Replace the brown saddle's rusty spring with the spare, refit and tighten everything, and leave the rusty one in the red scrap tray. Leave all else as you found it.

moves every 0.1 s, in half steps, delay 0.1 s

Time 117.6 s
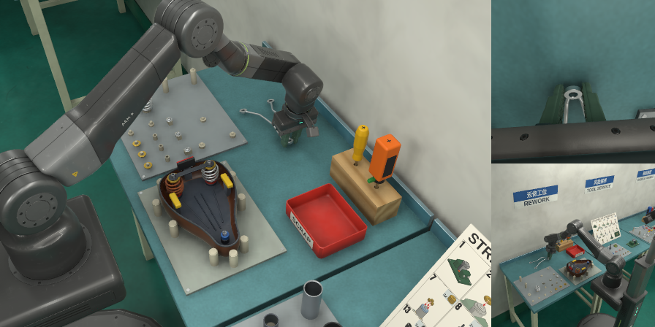C546 R532751515491598516411499454022e477631471

hold
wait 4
R500498496
hold
hold
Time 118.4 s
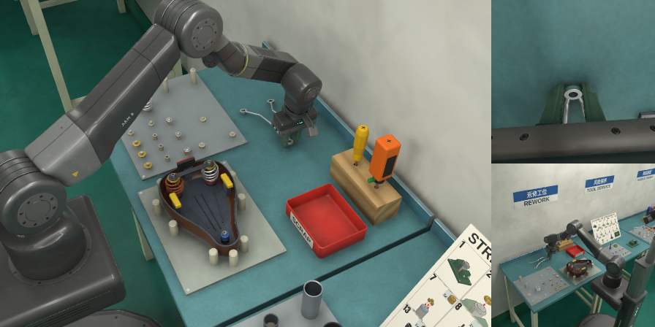C546 R532751515491598515412500453022e476631471

hold
R498498499500500500510
hold
hold
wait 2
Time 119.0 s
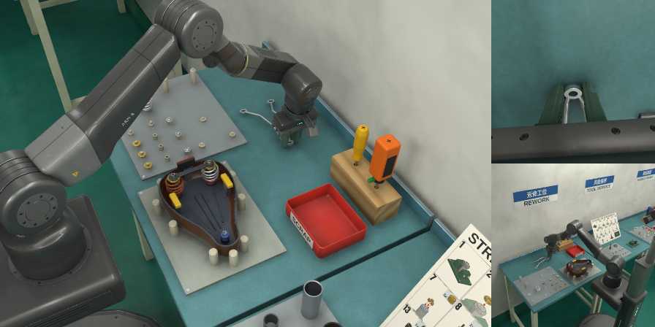C546 R532751515491598515412500453033e477631471

hold
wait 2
R499480497
R498460496
R494430494500496500500
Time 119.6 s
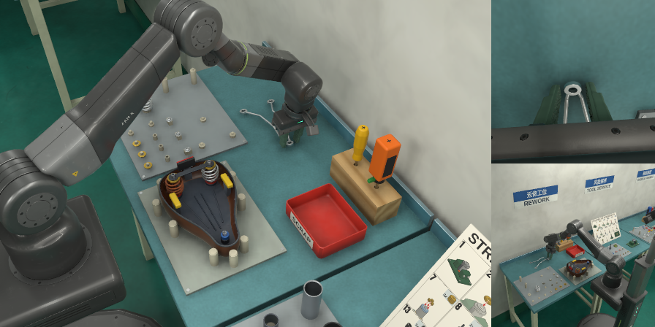C546 R532749515491598515412499453032e476630471

R489410491498492499500
R474402480498484499500
R461406468498472499496
R446420454497460498500
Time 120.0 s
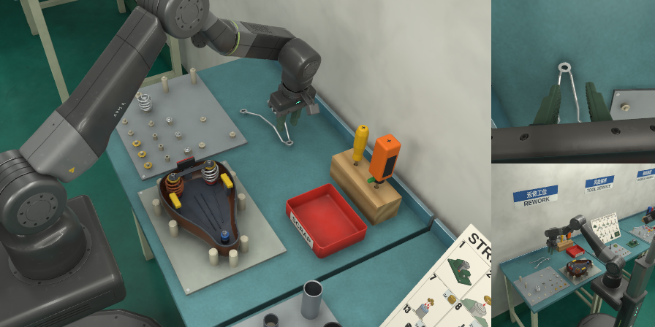C546 R528730512491599514416500445032e471618466

R430438445496450495500
R421460437496444495500
R415478431496440495500
R414490429496438495500
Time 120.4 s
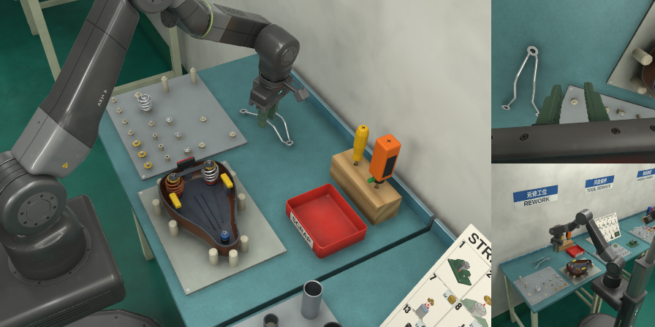C546 R513718499490599508443501418028e460601459

R413496430496438495500
R415498431497438494500
R415498431497436494500
R415498431499436495500
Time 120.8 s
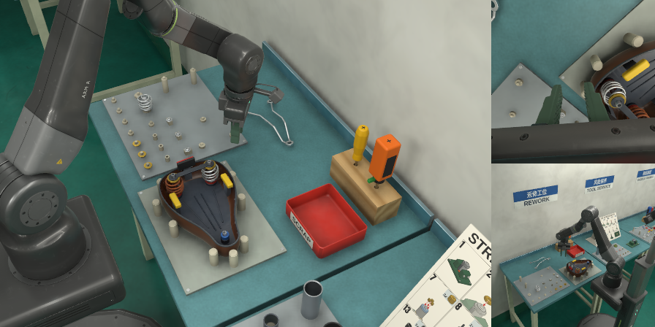C546 R495718485493600501486500401028e449590453

R417500432501438494500
R420500434501442494500
R428498441501448494500
R445498459500460496500
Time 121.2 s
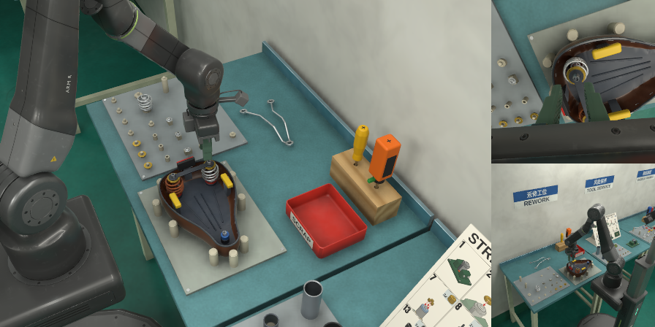C546 R477718470498600500532500405028e438581446

R467498473501474498500
R485500486500488500500
hold
R498500499
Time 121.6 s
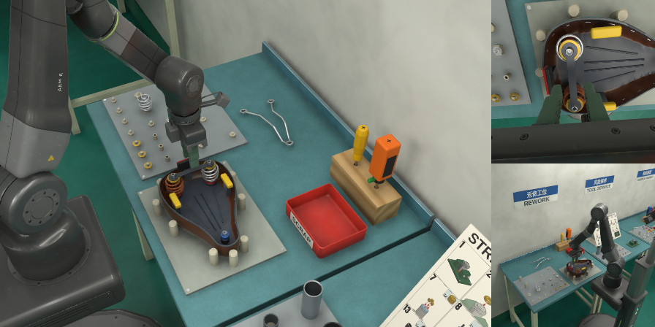C546 R471718466500600500547500412028e433578442

hold
hold
hold
R500500500
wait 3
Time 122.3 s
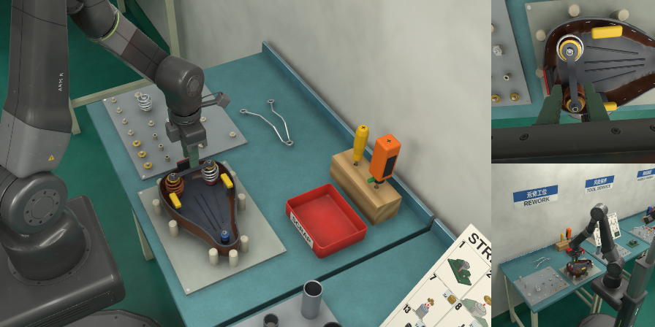C546 R471718466500600500547500412028e433578443

R502508501
R503520502
R504532500
R504536500
R502530501
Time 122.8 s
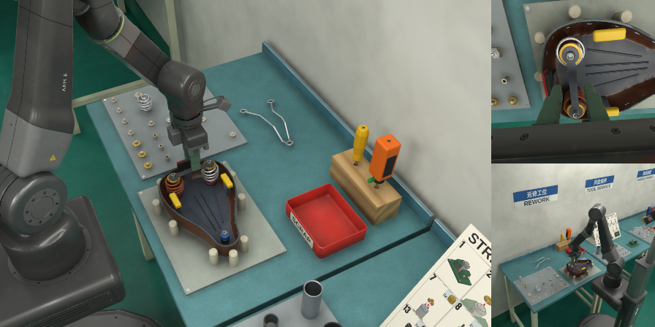C546 R472722466500600500547500412028e436580446

R500520500
hold
R499502497
R499500497500500500472
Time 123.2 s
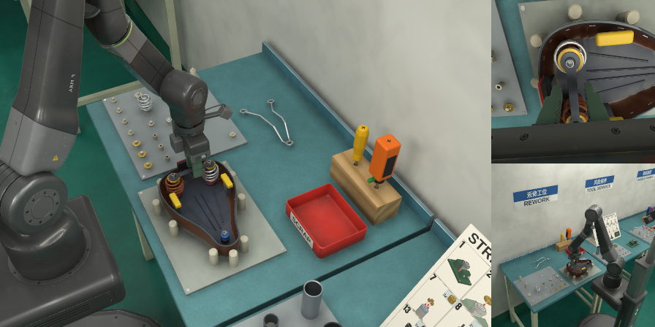C546 R472727467500600500547500412028e439583450

hold
R500498500
hold
R498498499
hold
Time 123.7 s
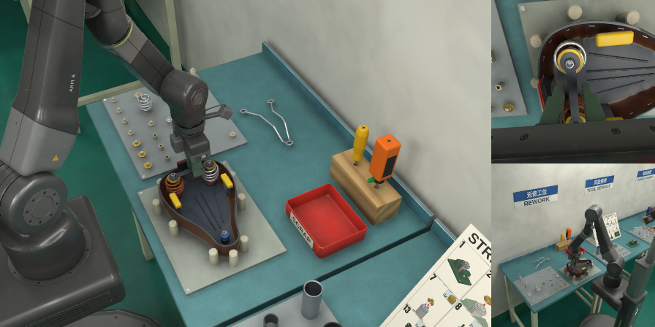C546 R472727467500600500547500412012e439584450

hold
hold
R499490497
R498478499
R500464500
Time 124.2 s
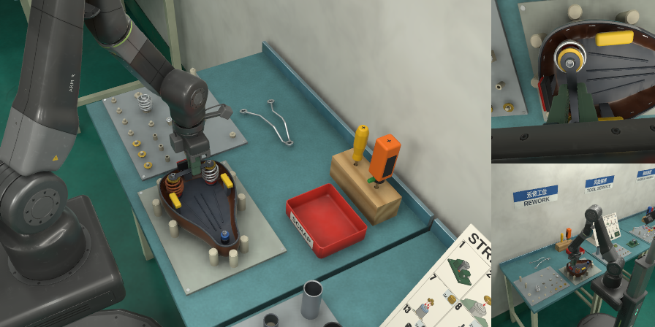C546 R472726467500600500547500412011e438582448

R503458506
R512466530
R524480558500502500500
R532492579
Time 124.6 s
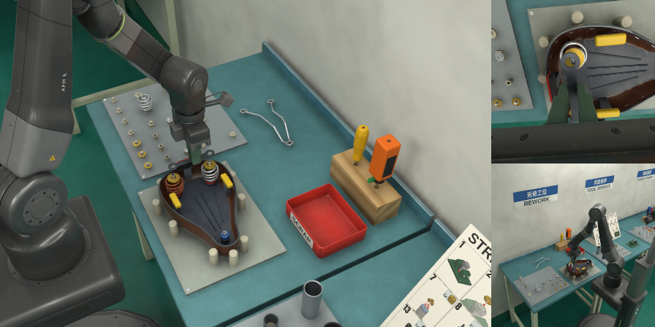C546 R473719470500600500547500412011e435580445

R536500589
R538510590
R537518587
R534534580
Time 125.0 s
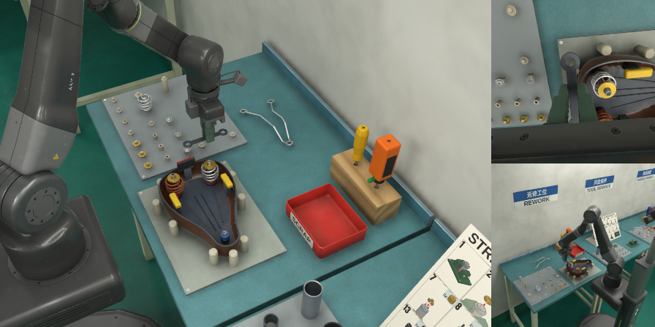C546 R481719488500600499546500411011e438585454

R527550572
R521566552
R514570531
R506556513
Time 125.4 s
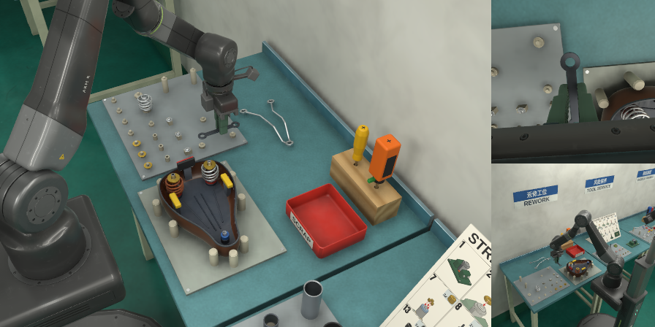C546 R487730504499600499546499411011e445597467

R501536505
R498518499
hold
hold
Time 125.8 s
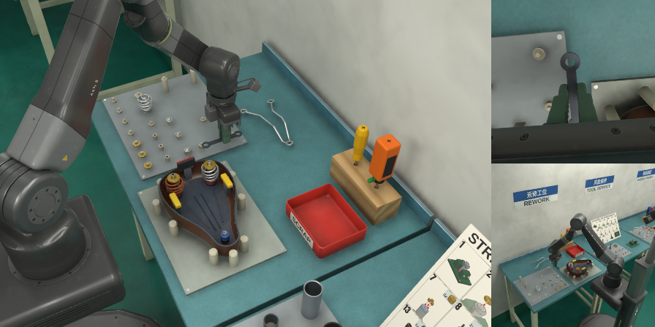C546 R488739506500600500546500411011e448604473

hold
hold
hold
R500496496
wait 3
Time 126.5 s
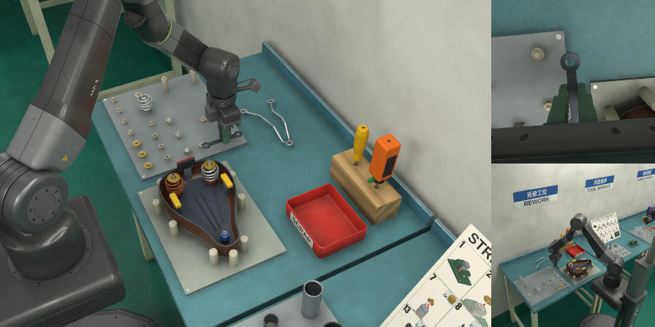C546 R488739506500600500546500411011e448604472

R493502512
R485506529
R480512546
R478520552
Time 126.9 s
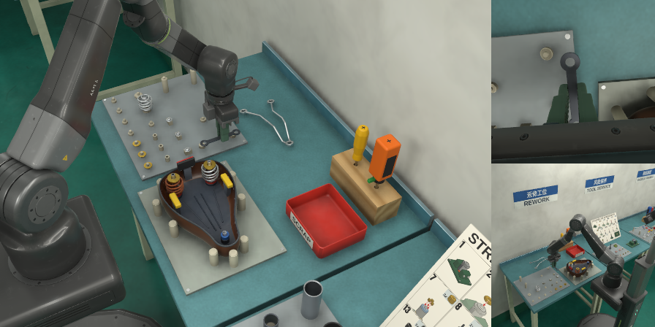C546 R486740510500600499546500411011e447605474

R484528535
R493530512
R498524499
R499518497
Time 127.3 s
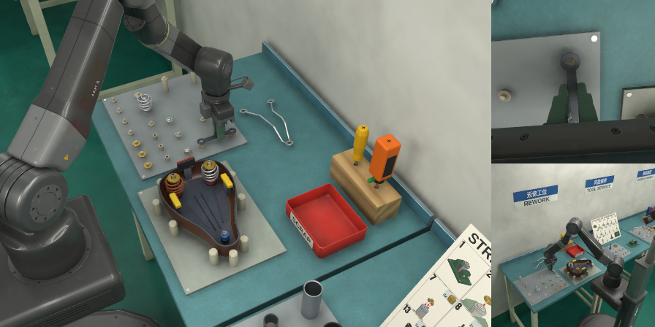C546 R484746517500600499546500411011e446610480

hold
hold
hold
R499498497500500500515
hold
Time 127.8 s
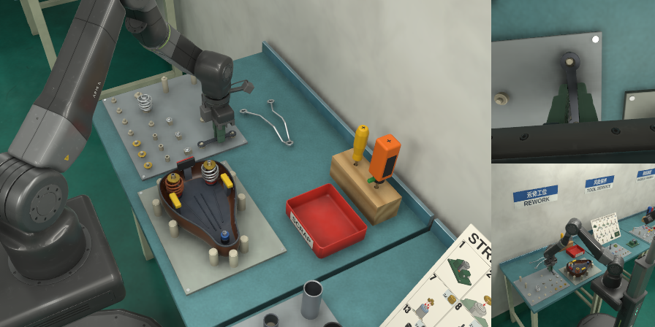C546 R484748517500600500546500411011e446612481

hold
hold
hold
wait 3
R499482497
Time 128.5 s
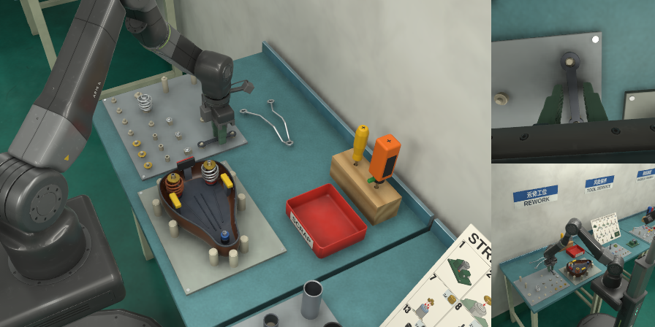C546 R484748517500600500546500411026e446612481

R499462497
R497434494
R495414485
R486406469
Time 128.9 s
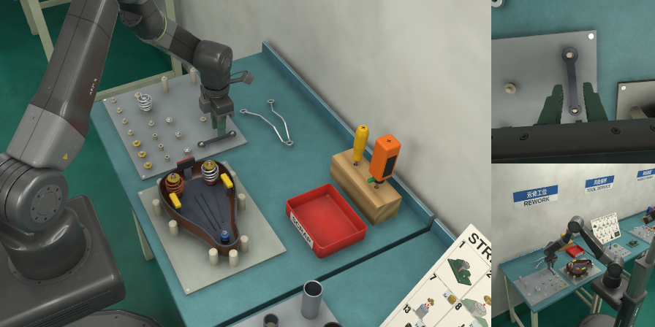C546 R484738516500600500546500411026e444607478

R480412451500500500516
R472430433
R465448417
R462468408
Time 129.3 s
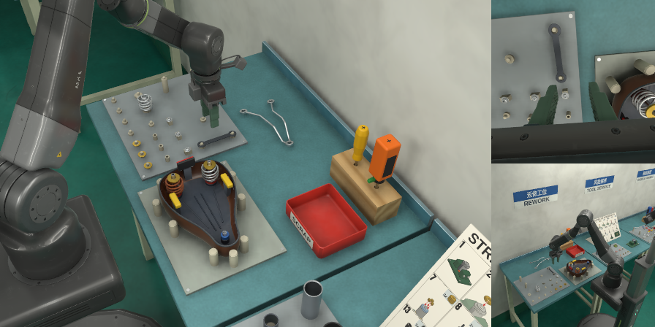C546 R479721504500600500546500411042e438592465

R460484402
R459494399500498500500
R458498401
R458500401
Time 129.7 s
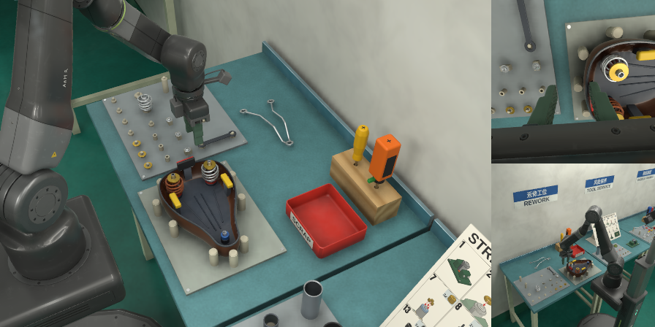C546 R470718484500600500547500412042e432582452

R459500404
R465498414
R470500429
R481504457
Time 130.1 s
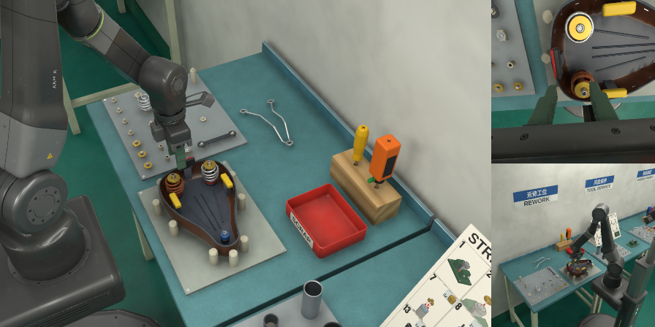C546 R462718464500600501547500412042e428576442

R492508479
hold
R499502497
hold
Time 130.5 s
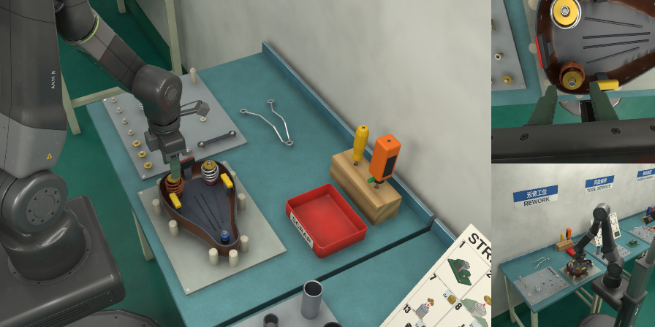C546 R460719460500600500547500412042e428576440

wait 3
R500500500
hold
R500500500
hold
hold
R498518499
R498536499
R498538499
